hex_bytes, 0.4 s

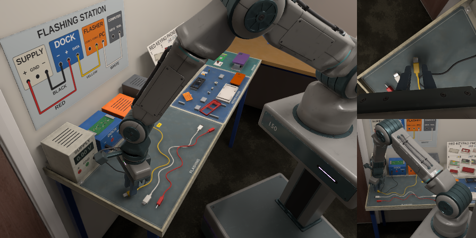R -105 635 445, -12 99 -9, -55 1 83, 22. Base. Camera 666, 3 64 77, 100 -5 0

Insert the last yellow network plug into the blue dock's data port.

7F080587A800800800CCE800800800
